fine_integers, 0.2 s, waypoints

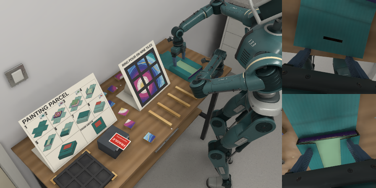R 461 -233 44, -18 9 -98, -43 -90 0, 90. L 234 -98 30, 1 -4 -100, -50 -86 3, 90. Base. Camera 367 1168 1129, 17 -68 -71, -97 -25 0
46062,-23303,4386,-30056,6832,3042,8982,23387,-9822,3023,30008,-8115,347,8987,0,0,0

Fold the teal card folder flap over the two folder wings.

45662,-23311,3881,-30028,6831,3283,9000,24503,-10400,5617,29783,-8069,1446,8964,1,10,0
